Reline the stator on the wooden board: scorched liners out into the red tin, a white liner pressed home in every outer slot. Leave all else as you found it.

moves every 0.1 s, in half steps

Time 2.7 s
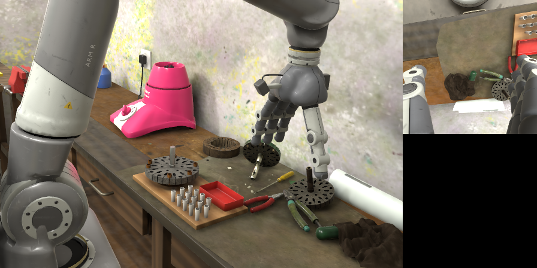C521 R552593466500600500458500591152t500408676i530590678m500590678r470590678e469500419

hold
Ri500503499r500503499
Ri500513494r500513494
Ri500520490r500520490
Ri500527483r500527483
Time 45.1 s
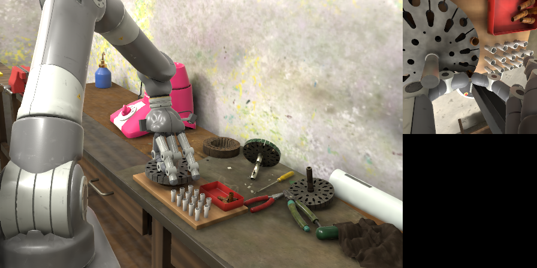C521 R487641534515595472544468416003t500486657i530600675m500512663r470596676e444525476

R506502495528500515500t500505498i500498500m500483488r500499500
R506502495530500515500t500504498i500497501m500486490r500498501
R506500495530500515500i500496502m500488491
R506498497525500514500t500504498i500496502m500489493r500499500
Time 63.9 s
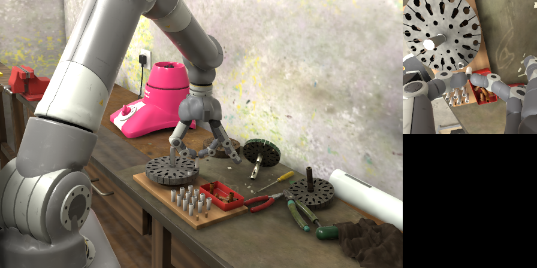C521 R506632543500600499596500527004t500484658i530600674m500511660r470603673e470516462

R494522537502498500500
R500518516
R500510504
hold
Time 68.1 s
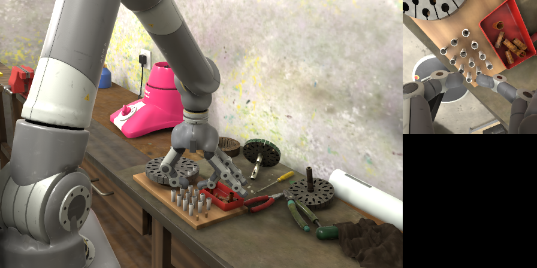C521 R504639507500600501600500491020t500477658i530624658m500520660r470623659e464505443

R498538464498510500500r500502498
R499526486r500503497
hold
Rr500504496
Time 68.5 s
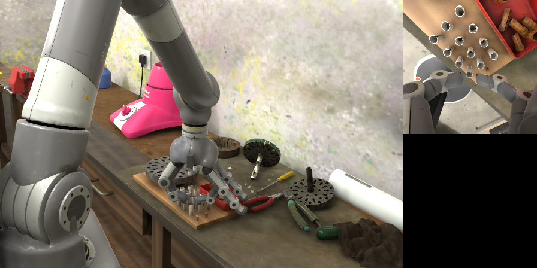C521 R503644502500600500599500486020t500477658i530625657m500520660r470622660e464505444

hold
Rt500504500m500496500r500503497
R500506500t500505500m500495500
R500512500t500505500m500495500
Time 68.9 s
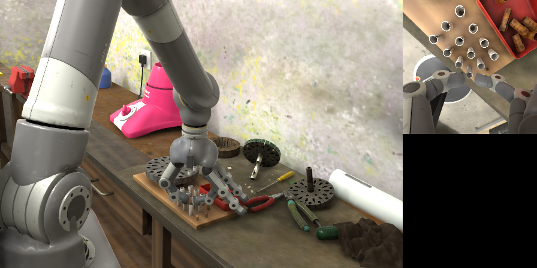C521 R503645502500600500599500486013t500481658i530625657m500517660r470621660e465505444

R500510500t500504500m500495500
Rt500503500m500495500
Rt500503500m500495500
Rt500504500m500495500
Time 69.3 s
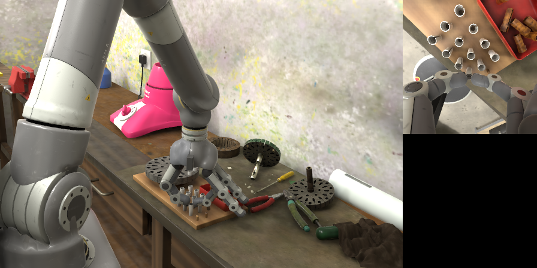C521 R503646502500600500599500486005t500483659i530625657m500512660r470621660e465506445

Rt500500499m500499499
R500496500t500502498i500498502m500496497r500502498
R500474500i500495504m500495496r500499501
R500448504t500504498i500493506m500494497r500497503
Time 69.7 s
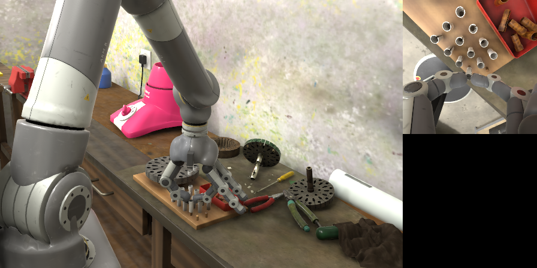C521 R503642502500600500599500486005t500483658i530621660m500512660r470619662e464505443

R503438528500488500500t500505497i500492506m500493497r500495504
R504444560500472500500i500492506r500494505
R504462582498462502500i500492506m500492496r500493505
R505476592498458500500i500492505r500494504
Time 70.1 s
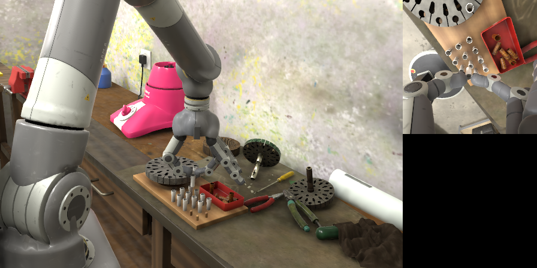C521 R504631516500600500600500508005t500483658i530612667m500512660r470611668e464505444

R506488598500456500500i500492505r500496503
R504494598502454500500i500492505
R504498598502454500500i500492505r500502499
R504500596500456500500
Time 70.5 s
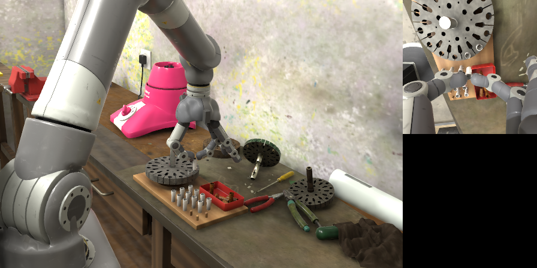C521 R505630538500600499591500542005t500483658i530602673m500512660r470608670e469513457

R505506590500460500500
R504510578502464500500
R503516554502474500500
R501522532502484500500
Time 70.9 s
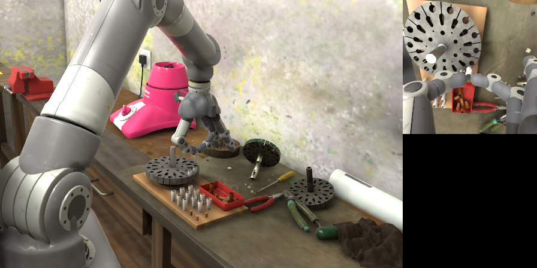C521 R505633552500600499578501563005t500483658i530600675m500512660r470608670e473522468

R501518514
R500508504
R500502498502500500500
R500502498
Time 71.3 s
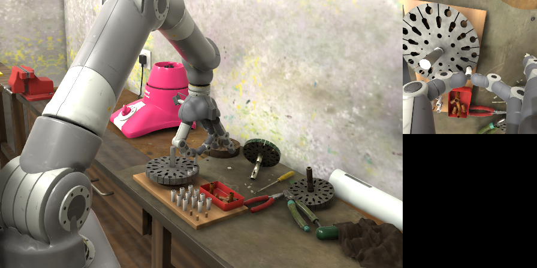C521 R505635554500600500577500564005t500483658i530600675m500512660r470608670e474524470

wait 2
R500500500
R500504500
R500508500
R500512500
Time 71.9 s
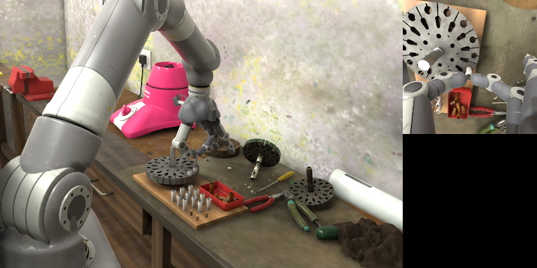C521 R505636554500600500577500564005t500483658i530600675m500512660r470608670e474524470

R500512500
R500512500
R500510500
R500510500
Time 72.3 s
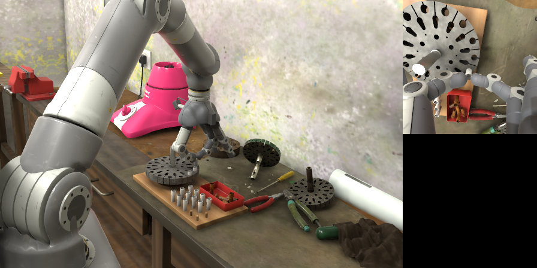C521 R506639554500600500577500564005t500483658i530600675m500512660r470608670e475525471

R500510500
R500510500
R500510500
R500512500
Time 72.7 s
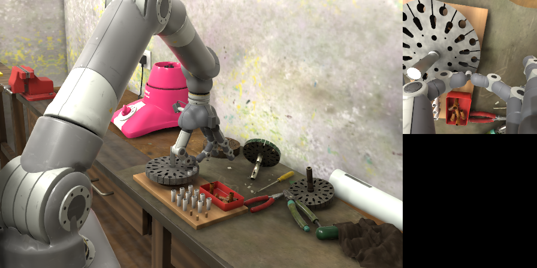C521 R506641554500600500577500564005t500483658i530600675m500512660r470608670e475526471

R500512500
R500512500
R500518500
R500520500
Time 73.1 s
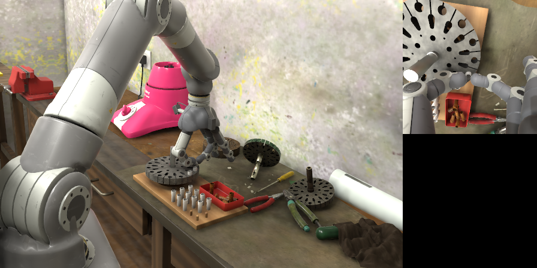C521 R506642554500600500577499564005t500483657i530600675m500511659r470608670e475527472

R500500500
hold
hold
hold
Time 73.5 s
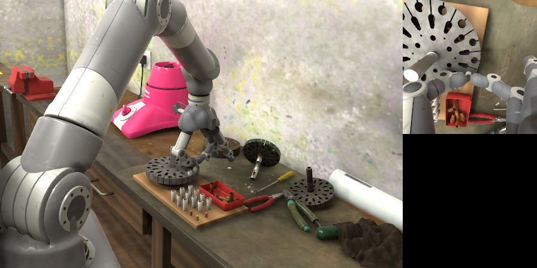C521 R506642554500600500577500564005t500483658i530600675m500511660r470608670e475527472

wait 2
R500500500t500504498m500494497
R500498500t500501499m500498499
R500496500t500499500m500501500
R500492498t500498500m500502500
R503478488500494500500t500496500m500504500
R505468471500486500500t500494500i500509494m500508500r500506496
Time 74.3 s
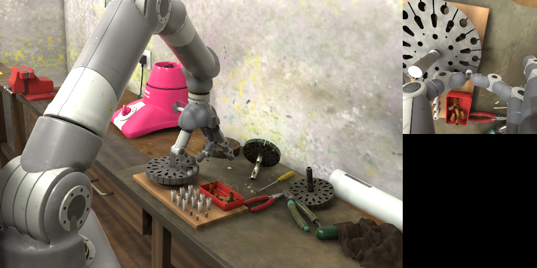C521 R506640553500600500576500566009t500481658i530600675m500513660r470608670e475525470

R510472443500474500500t500496500i500514491m500507500r500508494
R516484418500462500500i500519487m500505500r500512491
R519494406500456500500i500515489
R519500404498454500500i500511492r500508493
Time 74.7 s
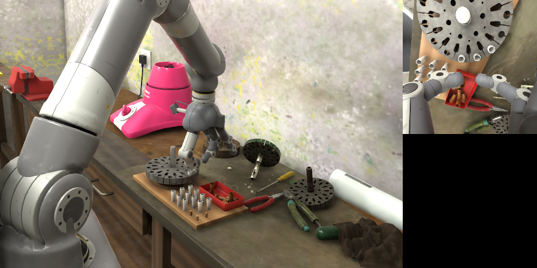C521 R509635537501600501556499583019t500477658i530618663m500520660r470619662e476516458

R517508406498454500500i500506495
R517514410498456502500r500504497
R516520418498462502500
R515524430498468500500i500501499
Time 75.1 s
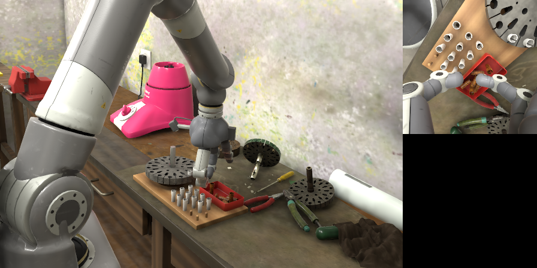C521 R513638517500600501525499597020t500477658i530624658m500520660r470625657e477510446

R507530453498478500500
R503532474500488500500
R503522490r500502498
hold
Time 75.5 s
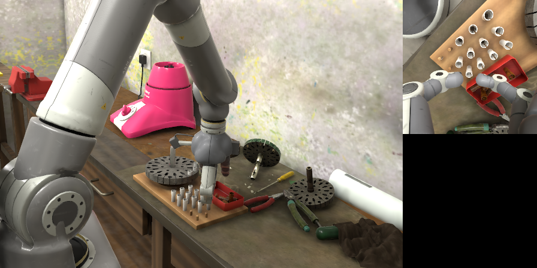C521 R514644510500600501514499599020t500477658i530624657m500520660r470623658e479510444

R500500500
hold
Rt500504500m500496500r500502498
R500506500t500505500m500495500
R500512500t500505500m500495500
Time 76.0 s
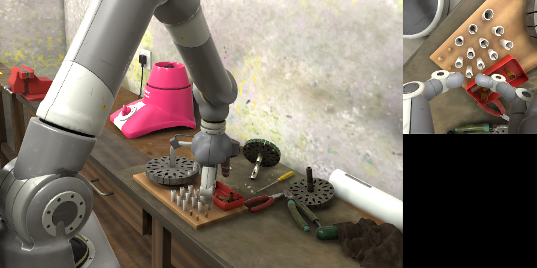C521 R514645510500600500514500599015t500480658i530624657m500517660r470622659e479510445

Rt500504500m500495500
R500502500t500503500m500495500
R500500500t500503500m500495500
Rt500504500m500495500
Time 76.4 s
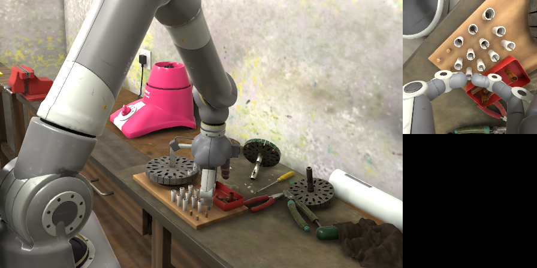C521 R514646510500600500514500599006t500483658i530624657m500512660r470622659e480510445

Rt500500499m500499499
R500496500t500502498i500498502m500496497r500501499
R500470500t500503497i500493506m500493496r500497503
R499440506t500504497i500493506m500493496r500493506
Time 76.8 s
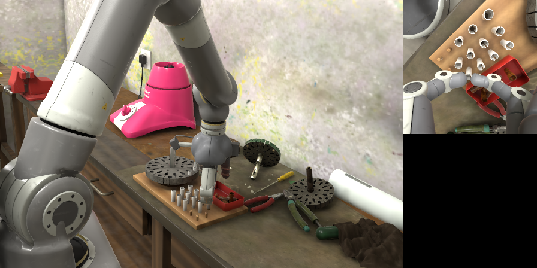C521 R514643510500600500514500599005t500483658i530622659m500512660r470621661e478509444

R490432539500506500500t500505497i500492506m500492496r500491507
R484444580498512500500i500492506r500491506
R476466605498516500500i500492506r500493505
R473482613500516500500i500492505r500493504
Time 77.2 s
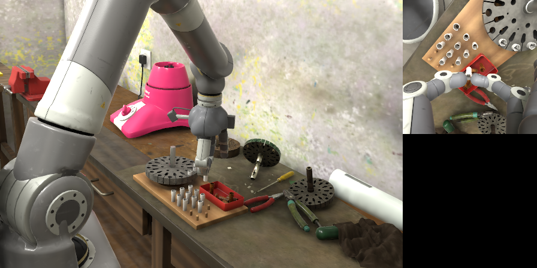C521 R511631525500600500522500598005t500483658i530612667m500511660r470610668e476510448

R473490613500516500500i500492505r500492505
R475498613500516500500i500492505
R476504607502516500500i500492505r500494503
R479508597502514500500
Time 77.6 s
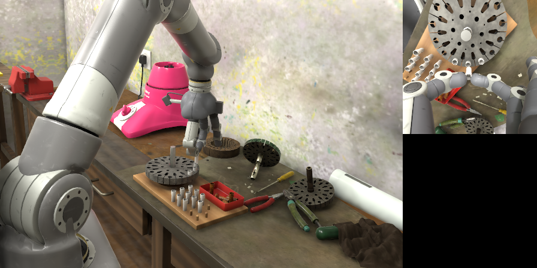C521 R505630550500600499534501594005t500483658i530603673m500511660r470602673e477521464

R485518570502510500500
R490526543502506500500i500499500r500496502
R496518519
R500508504
